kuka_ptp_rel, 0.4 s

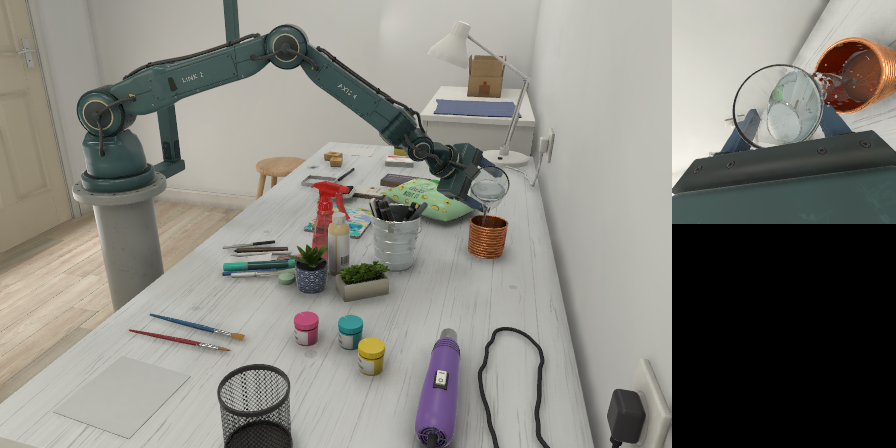R joints -16 67 65 -16 -8 58, 721 290 872, 69 49 -54, -23 -56 -80, 75. Camera 701 -831 1246, -26 88 -39, 96 28 0

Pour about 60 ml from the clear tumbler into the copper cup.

PTP_REL {A1 -2.13, A2 -0.67, A3 -1.10, A4 6.14, A5 4.75, A6 -2.98}
GRIP(64.9)
